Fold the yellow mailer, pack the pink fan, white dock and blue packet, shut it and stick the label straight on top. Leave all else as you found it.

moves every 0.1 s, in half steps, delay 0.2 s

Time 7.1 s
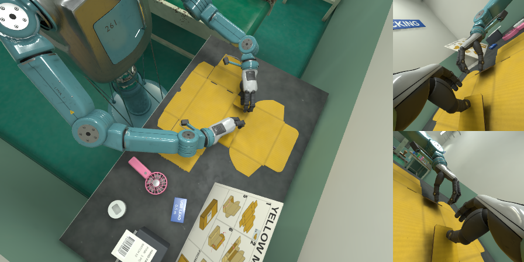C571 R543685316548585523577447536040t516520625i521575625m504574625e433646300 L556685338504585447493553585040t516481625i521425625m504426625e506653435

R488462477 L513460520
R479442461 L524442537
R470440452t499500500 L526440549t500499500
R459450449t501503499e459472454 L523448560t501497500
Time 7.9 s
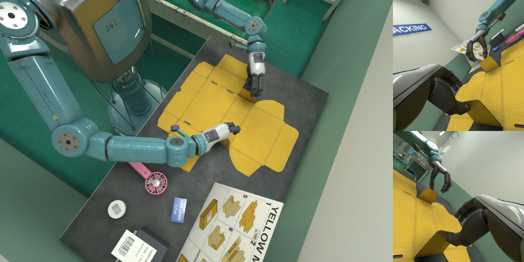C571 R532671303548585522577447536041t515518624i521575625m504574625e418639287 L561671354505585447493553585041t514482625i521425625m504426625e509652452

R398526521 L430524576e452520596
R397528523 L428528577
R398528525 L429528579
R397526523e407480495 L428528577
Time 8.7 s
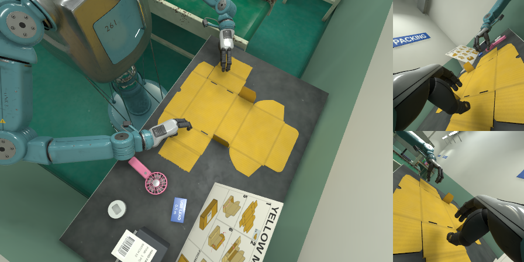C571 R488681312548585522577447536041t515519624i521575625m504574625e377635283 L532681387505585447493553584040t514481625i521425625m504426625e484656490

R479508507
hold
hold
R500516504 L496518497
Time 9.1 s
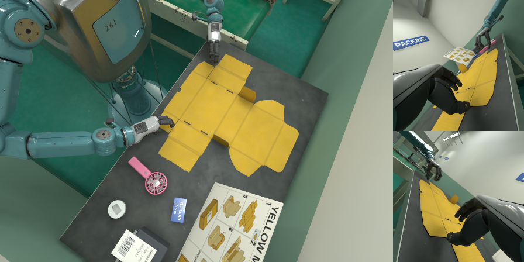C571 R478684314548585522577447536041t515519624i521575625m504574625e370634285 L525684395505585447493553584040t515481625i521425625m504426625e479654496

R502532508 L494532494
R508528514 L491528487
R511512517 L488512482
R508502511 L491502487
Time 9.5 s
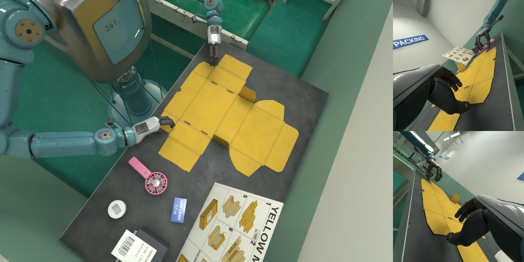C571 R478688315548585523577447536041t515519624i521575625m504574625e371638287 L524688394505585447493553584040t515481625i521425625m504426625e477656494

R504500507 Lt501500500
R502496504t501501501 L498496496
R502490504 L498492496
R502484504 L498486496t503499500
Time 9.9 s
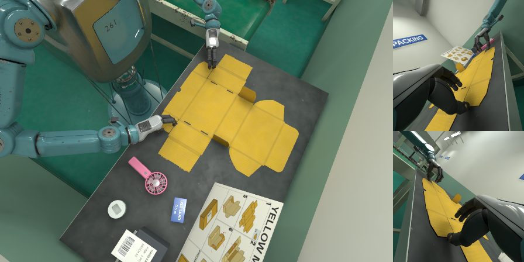C571 R480688317548585522577447536041t514518624i521575625m504574625e372637286 L523688392505585447493553585041t513481625i521425625m504426625e477656493

R502482504t503503500 L498480496
R504478507t503505500 L497476495t503497499
R506472511 L494474489t503496499
R508468516t504506499 L492468484
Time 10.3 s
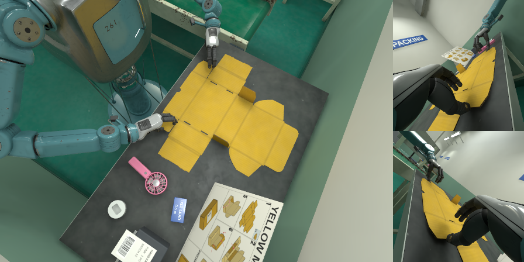C571 R480685318548585522577447536043t513516625i521575625m504574625e373634284 L522685391505585448493553585043t514483625i521425625m504426625e479655494

R511464521t504507499 L489462479t504493500
R514464526t505509499 L485466476t505491500
R517470532t506510499e512506498 L483472473t506490500
R519476535t506510499 L482476466t506489499
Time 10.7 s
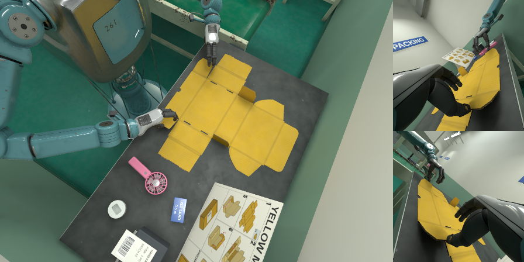C571 R481678321548585522577447537044t513515625i521575625m504574625e376627279 L521678389505585448493552585045t513486624i521425625m504426625e481654494

R525484543t507511499 L476484456t507489499
R532498551t507509499 L471498445t507490499
R536516555t505503500 L467516438
R537530557t502496501 L469530437t501503501
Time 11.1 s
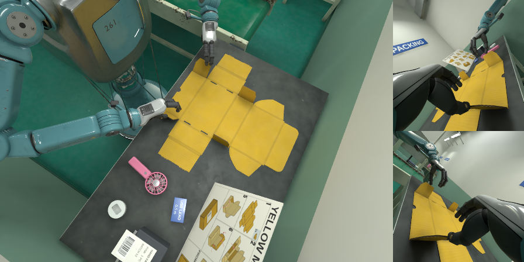C571 R485672328548585522577447537033t517527623i521575625m504574625e379636283 L516672382505585448493552585034t517474623i521425625m504426625e482658488

R533542553t499491502 L471542445t497509503
R527552542t496487503 L476550456t495513503
R519556531t495484504 L483554468t493516503
R512546523t495488502 L487546475t495511501
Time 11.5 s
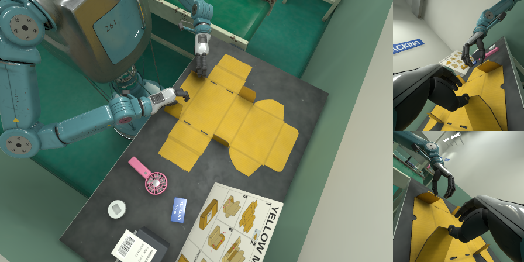C571 R492678340548585523577447536029t521530622i521575625m504574625e386650292 L510678370505585447493553585030t521471623i521425625m504426625e478665478

R508530514t496492501 L491532487t496508501
R502512504t497494500 L498512496
R493480488t498497500 L507478512e501496506
R485454472 L517452527t499503500e511488517
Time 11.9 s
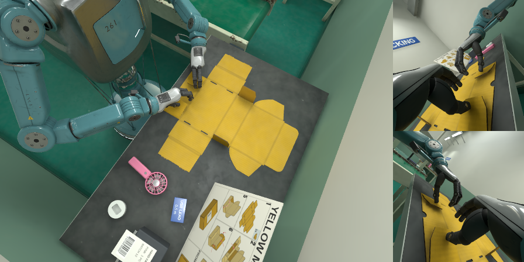C571 R495685344548585523577447536043t515517625i521575625m504574625e387654296 L507686366505585447493553584042t515482625i521425625m504426625e476666476

R477438458t499500500 L524438541
R472440447t500502499 L533442553t500499499
R471454434t501504499 L543454559t501496499
R475472427 L552472559
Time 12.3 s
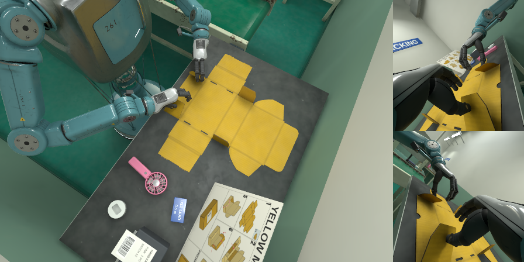C571 R491676337548585522577447536044t514515625i521575625m504574625e383644288 L511676372505585447493553585044t514485625i521425625m504426625e480662482

R486494431t501502500 L555494548
R497510436499500503500e500442470 L555510534e517482516
R503518437e501472486 L554516528503500501500
R503522426499500503500e491506505 L565522533
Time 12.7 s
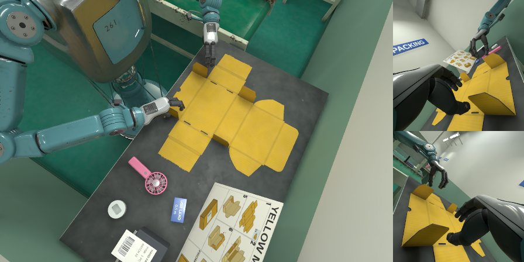C571 R487672323548585522577447536041t515519624i521575625m504574625e380628278 L522671384505585447493553585041t514482624i521425625m504426625e485655490

R506528409 L582528543
R505530400 L591532547502500499500
R505532395498500501500 L593534548504500500500
R505532395 L593534548
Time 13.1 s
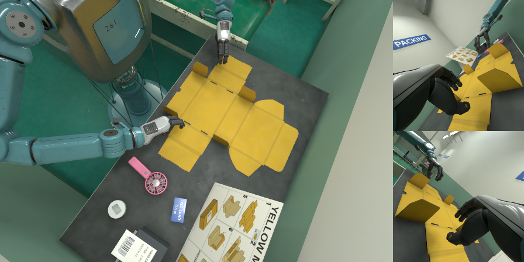C571 R487677305546586522578449536040t515519624i521575625m504574625e379632281 L537676391504585448493552585041t514481624i521425625m504426625e490653489

R504532398499500503500 L592532546
R504524427 L565522533
R501510468 L528510514
R499502494
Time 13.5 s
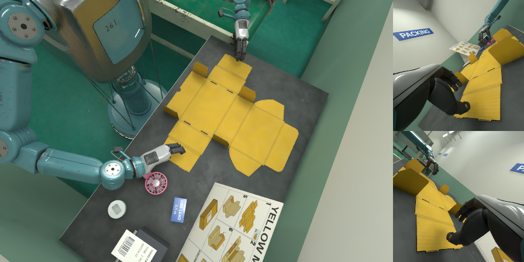C571 R488683283545586522578450537040t515519624i521575625m504574625e384638283 L557683401504586449493551586041t514481624i521425625m504426625e497652483

hold
hold
hold
hold
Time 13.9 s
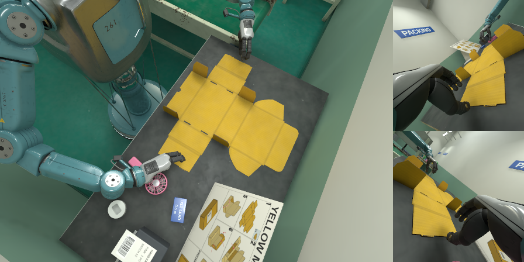C571 R488684282545587522578450537040t515519624i521575625m504574625e384638283 L558684402504586450493550586041t514481624i521425625m504426625e497652483

R502500499
hold
hold
hold
R502516504 L496516497
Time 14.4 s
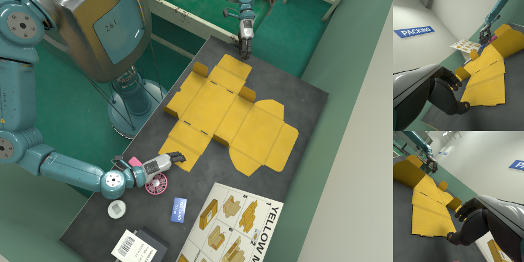C571 R489684281545587521578450537040t515519624i521575625m504574625e385638283 L558684402504586450493550586041t514481624i521425625m504426625e497652483

R504532507 L494532494
R508528514e509510504 L491528487
R509512518 L489512483
R508502514 L491502487
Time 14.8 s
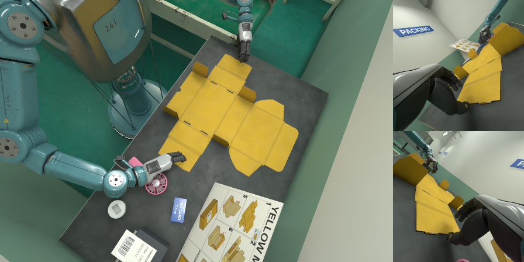C571 R490689283545587522578450536040t515519624i521575625m504574625e386641284 L557688401504586450493550586041t514481624i521425625m504426625e496654482

hold
R502498504 L498498496t501499500
R502494504t501501500 L498494496t502498501
R503484505 L497484495
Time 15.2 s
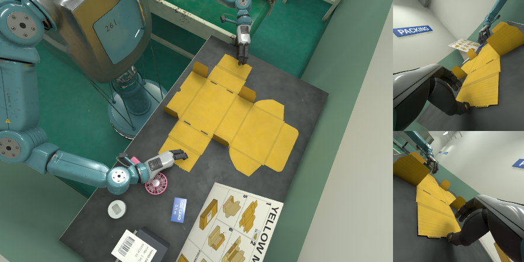C571 R491688285545587521579450537041t514518624i521575625m504574625e386640284 L556688399504587450493550586041t513482624i521425625m504426625e496655481

R504474507t502503500 L497474495500498500500t503497500
R505468509 L495468491t504496500
R506466511t503505500 L492466489t504494500
R508464516t504507500 L490464485
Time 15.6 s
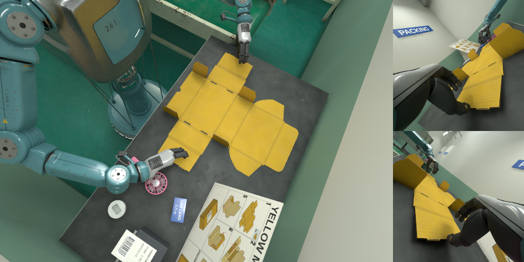C571 R491684286545587521579450537044t513515625i521575625m504574625e385638283 L556684398505587451492550586044t513485625i521425625m504426625e496653483

R511464521 L487466480t506491499
R514466526t506509499 L487468475
R515470528t507511499 L485470472t507489499
R519474531t508512499 L483472468t508489499
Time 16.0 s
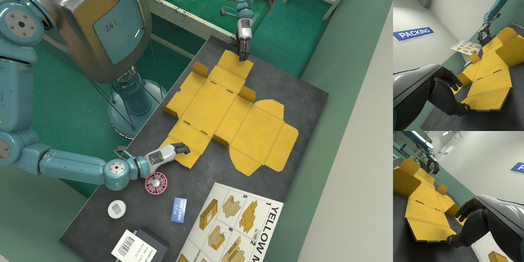C571 R493676289545587521579451537045t512514625i521575625m504574625e385634281 L554676395505587451492549587045t512485625i521425625m504426625e498651484

R518480529t508511499 L484480470t508489498
R505502504500500504500t507510499 L499504494504500503500t507490498
R489526474497500511500t506507499 L517526523511500503500t505494499
R480544458494500514500t504503500 L525542539517500502500t503498500
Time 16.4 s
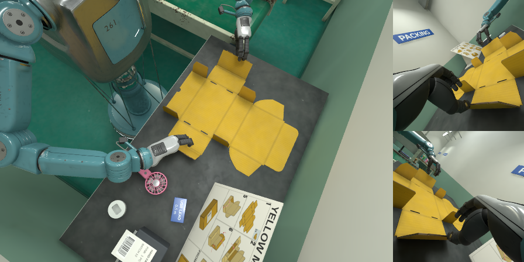C571 R495672292544588520579452537036t517524624i521575625m504574625e386632279 L552672391505588452492548587035t518476623i521425625m504426625e499650484

R479554457492500518500t502501500e510496497 L526554540520500503500t501500501
R484562466492500518500t501499500e515500499 L521564532522500502500t500502501
R492564477491500516500t499496501 L515562519519500501500t498504501
R506546508494500510500t497494501 L497544490t496505501
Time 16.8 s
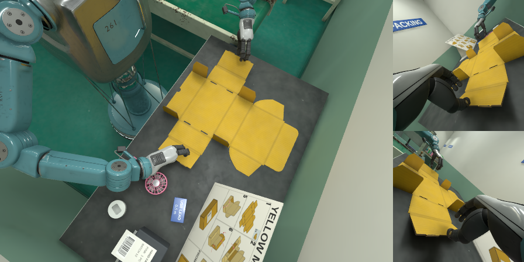C571 R490683284532593515584464540034t519526624i521575625m504574625e388631279 L557683400503594465491535593034t519475624i521425625m504426625e501648484

R520520533t496495501 L482518466t496505500
R520490533t497497500 L481490465502500499500
R514470522 L487472475
R510458519 L490458481
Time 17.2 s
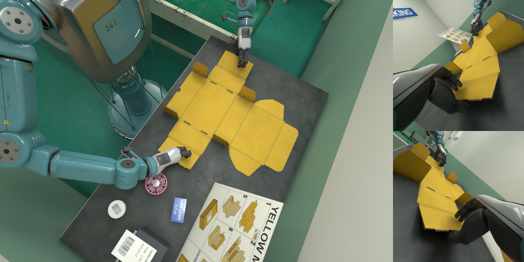C571 R493688288528595513586469541040t515519625i521575625m504574625e392633279 L555688395503595469492531595040t515481624i521425625m504426625e502650481

R513450525 L486452478
R517448532 L481448469
R522448536 L478446462t501498500
R525448543 L475448457t501498501
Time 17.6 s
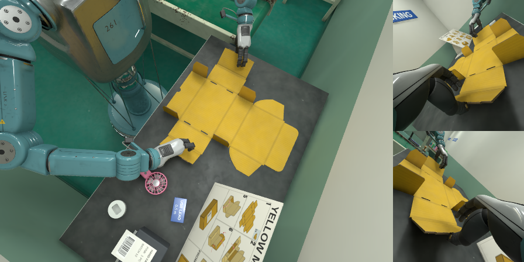C571 R496678293528595513586469541041t515518624i521575625m504574625e392629277 L552678390503595470492530595041t514482624i521425625m504426625e504648481

R529450550t501502500 L474450451
R532454556 L467452443t502497500
R535456561e540494499 L464456437t502496500
R538464566t502503500 L462464434
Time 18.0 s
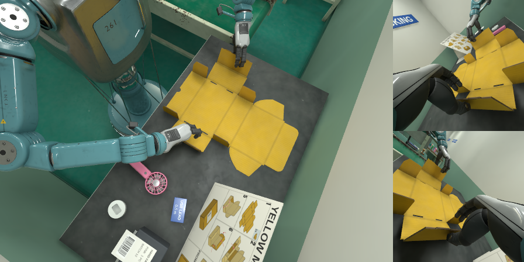C571 R502667303528595513586469541042t514518624i521575625m504574625e398628277 L546667380503595470492530595042t514483625i521425625m504426625e508647475

R539472568 L462474434
R537484564t502503500 L463484436t502497499
R529490550 L471490450
R501488502 L499488498
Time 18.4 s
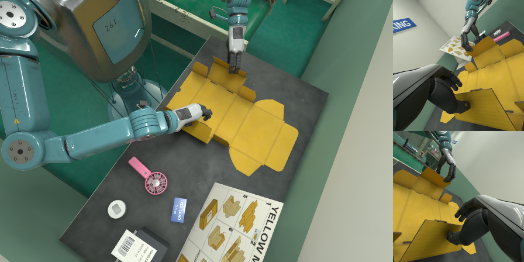C571 R510661317528595513586469541040t515519624i521575625m504574625e408629278 L538661366503595470492530595039t515480625i521425625m504426625e510649465

R471486450 L530486552
R452486419 L546486582
R450490411 L552490588t500501500
R451498413 L551498586
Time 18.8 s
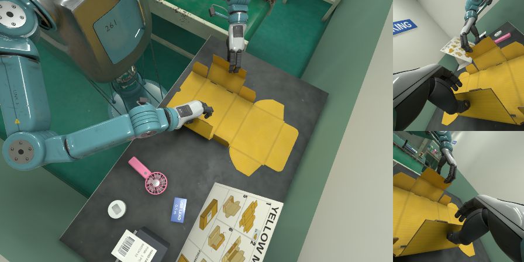C571 R506658310528595513586469541039t516520624i521575625m504574625e403626276 L542658373503595470492531595038t516479624i521425625m504426625e511646470

R456506422t500499500 L546506578t499501500
R472506452t499499500 L528504548t499501500
R490502481 L511502517
hold
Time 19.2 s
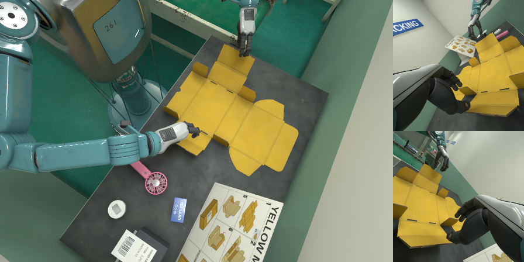C571 R497658295529595513586469541039t516520624i521575625m504574625e392622274 L551658389503595469492531595039t516480624i521425625m504426625e510642481

hold
hold
hold
hold
R499500503
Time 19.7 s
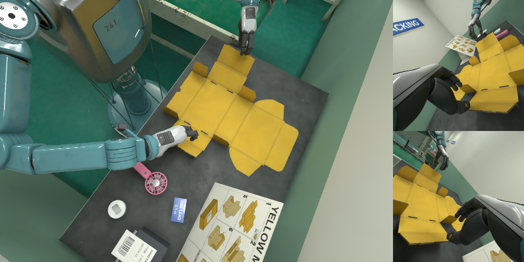C571 R497658294528595513586469541039t515520624i521575625m504574625e392622274 L551658389503595470492531595039t515480624i521425625m504426625e510642481

hold
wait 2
R510500510497490506500t500494500i500505500m500506500 L478502496504506498500t500496500i500504500m500505500
R518498522490480512500t500488500i500511500m500511500 L454502495510512497500
R524496528490476515500t500484500i500515500m500516500 L446502492512514498500i500505500
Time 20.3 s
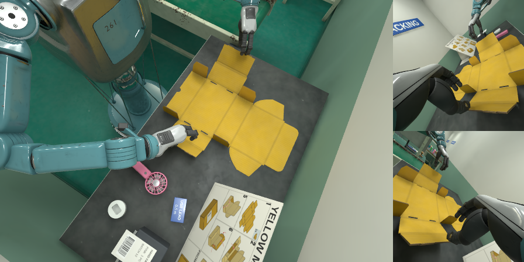C571 R497658295528595513586470541040t515520624i521575625m504574625e394622274 L550658389503595470492530595039t515480624i521425625m504426625e510642481

R524496528490476515500t500482500i500517500m500517500 L446500492512514496500t500498500i500502500
R525498530490474515500t500483500i500517500m500517500 L445502491512516496500t501488498i500508499m500504499
R527500533488472516500t500484499i500515499m500516500 L446502492512516498500t499500500i500501500m500501500
R529500537487474514500e572488511 L446502492512516498500t500491498i500507498m500503499
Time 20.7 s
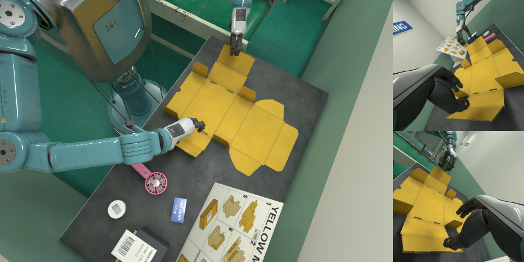C571 R501658301515598510579482558078t515501625i521594626m504593626e408623275 L539659387503597478503522597030t516476624i521431625m504431625e510641481

R528504540489476513500 L448502492512514496500t499505501i500497500m500498500
R526508540492482511500 L447500490510514497500i500497501
R527512542495486507500 L445502491511516499500m500498501
R528516544497492504500 L446504492512516498500
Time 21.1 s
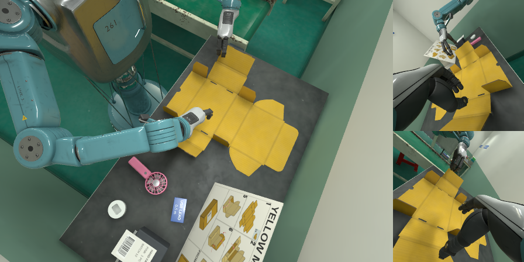C571 R507659308504600503568495573096t515489623i521606624m504606626e422621279 L527659386503599486514513598023t515471623i521434624m504432625e512641478

R528522548499496503500 L448504492512516496500
R532528556498498501500 L452506491509516495500
R537534564 L459510495506516494500
R537540564 L467516497504514495500
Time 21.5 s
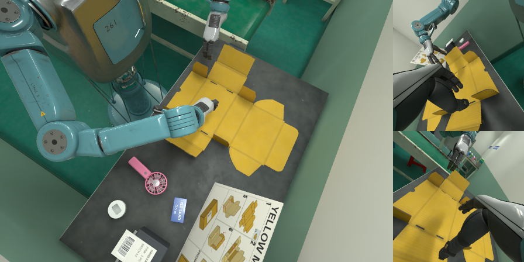C571 R513662318500600501564499577096t515488623i521606624m504606626e431623284 L516660384505600494526505596029t515475624i521431626m504431626e513642474

R531548558 L477520499503514494500
R525556548 L485524501500516491500
R522564538e520524530 L490528503497516490500
R519574531e516526530 L493532504495514491500
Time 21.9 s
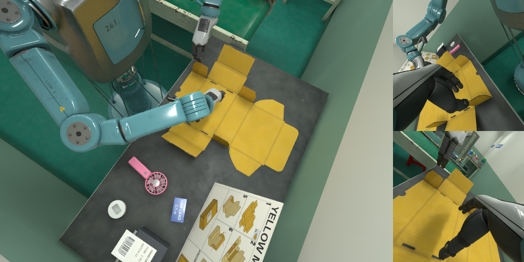C571 R520672331500600501564499577096t515488623i521606624m504606626e439628291 L510664384509600496536500593029t515475624i521431626m504431626e513643473

R516572526 L495530503495514491500
R508548514 L496518502497510495500
L500506500
hold
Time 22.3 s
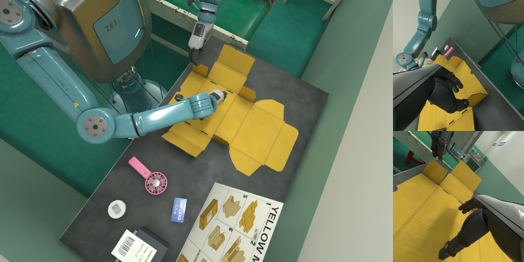C571 R524687337500600501564499577096t515488623i521606624m504606626e442634297 L509670384515599492546500589029t515475624i521431626m504431626e510645475

hold
hold
hold
R500518500 L502520499t500495500i500506500m500506500
R500534500 L504538495
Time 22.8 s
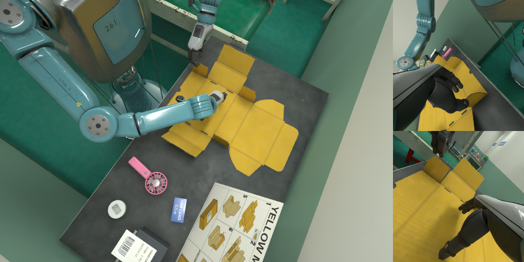C571 R524687337501600501564499577096t515488623i521606624m504606626e442634297 L509670384515598492547500588029t515475624i521431626m504431626e510645475

R500532500 L507548496i500506500m500506500
R500520500 L507546496t500496501i500506500m500506500
R497522499 L505530497t500497501i500506500m500506500
R497526499 L504512498t500496500i500506500m500506500
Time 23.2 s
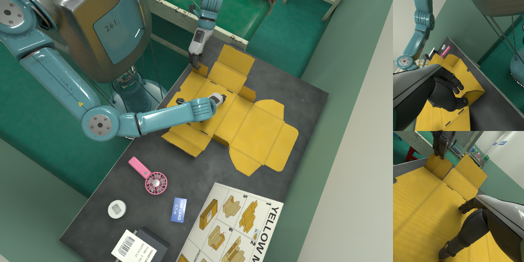C571 R524692337502600501564498577096t515488623i521606624m505606625e442636299 L510678384515599492547500588018t515471624i521438626m504438626e508647476

R497526499 Lt500494500i500506500m500506500
Rm499502500 Lt500493500i500506500m500506500
Rm499503501 L502500499i500506499m500505499
Rt501502501m499504501 Lt500493499
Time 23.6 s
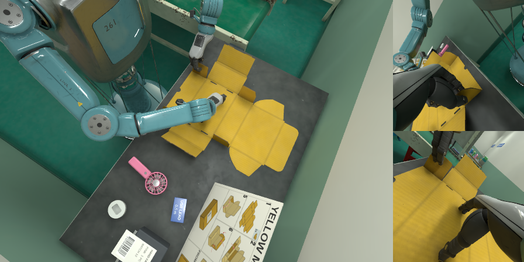C571 R524692338503600502564496577096t515486622i521606624m505604625e441636299 L510680383515598492547500588005t515465625i521445626m504445626e507648476

Lt501494498i500504499
Rt501503501m499505501 Lt501487495i499507497m500504498
Lt502482493i499512495m500507497
Rm498506501 Lt502481492i499512494m500507496
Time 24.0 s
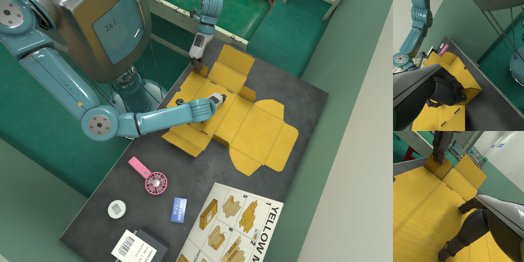C571 R524692338503600502564496577096t515487623i521606624m505604625e441636299 L510680383515598492547500588000t515462625i521448626m504447626e507648476

R496526497t501503501 Li499513495m501508496
Rm498506500 Li498512495
Rt501503501 L504498498501500502500t502481493m501507497
Rm498507500 L511492494503500505500
Rt501503501 L521486489505500509500
Rm498506500 L530484484507500512500
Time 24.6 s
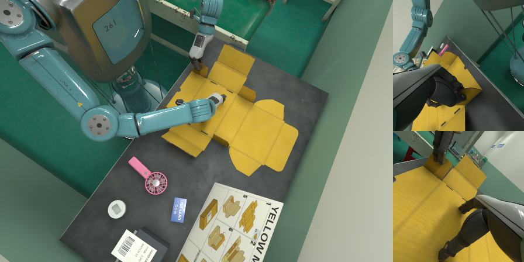C571 R524692338503600502564496577096t515487623i521606624m504606625e441636299 L510680383514599492547500588000t515462624i522449625m505448626e508648475

Rt501504501m498505500 L539484479508500516500
L546484476509500518500
Rm501500500 L550488471510500519500
Rm502498501 L553496467510498519500
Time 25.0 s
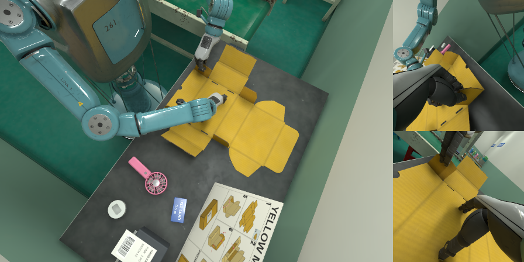C571 R525692338503600501564497577096t515488623i521606624m501611625e442636299 L516678380504600498547500588000t515461625i522449625m505448626e513646466

Rt501502500m503496501 L557506467509498518500
Rm503494502 L556522468509500518500m500509495
Rm504492502 L548532472510500515500
Rt502503500m504491502 L537538480507500510500
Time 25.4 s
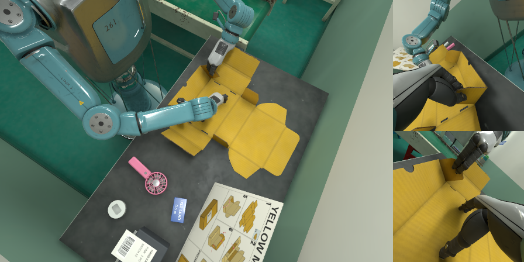C571 R525692338502600500564499577096t515489623i521606624m501613624e442636300 L526677374489599505546501589000t516461625i522450625m505447627e517643453

Rm504490502 L525538487506500506500
Rm504489502 L513528495
Rm503488502
Rm502487502
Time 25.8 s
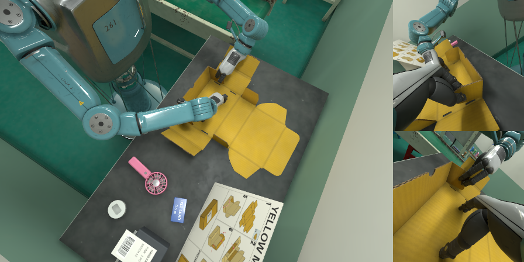C571 R525692337502600500564498577096t515489622i521606624m503612624e442636300 L532681370481598509547501588000t514461624i522450625m504447627e519641445

Rm502487502
Rm502487503 L499514503t502487495i499507497m500507496
Rm501487503 L497512504501500497500t501496499i500502499m500502499
Rm501487503 L496508505500500496500t500501500i500499500m500499500
L494504506498500496500t500501500i500498500m500498500
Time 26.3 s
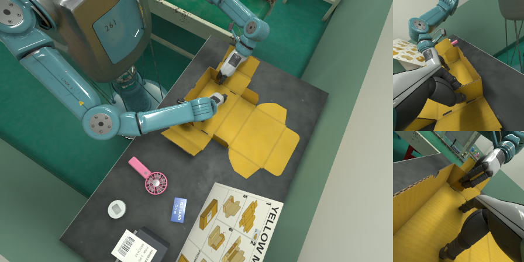C571 R525692338502600501564498577096t515489622i521606624m505608624e442636299 L533681370482598509547500588000t514462624i522450625m504447626e519641445

L499498503497500495500t500501500i500498500m500498500
L519482490492500484500t500502500i500498500m500497500
L538470478486500474500t500506500i500492500m500493500
Rm500493502 L547466473483498468500t501510500i500487500m500489499
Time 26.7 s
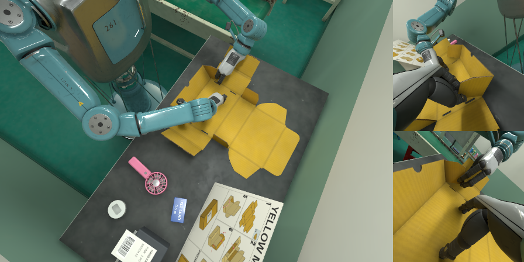C571 R525692338503600502564497577096t515489622i521606624m505604625e442636299 L532681371486599507547500588003t514464625i522447625m504445627e518641447

Rm500494502 L548468472483500468500t501511500i500486500m500488499
Rm500495502 L547476473484500466500t501506499i499491500m500492499
Rt502503501m500496502 L544484472481500465500t500503500
Rm499497502 L541492476481500465500
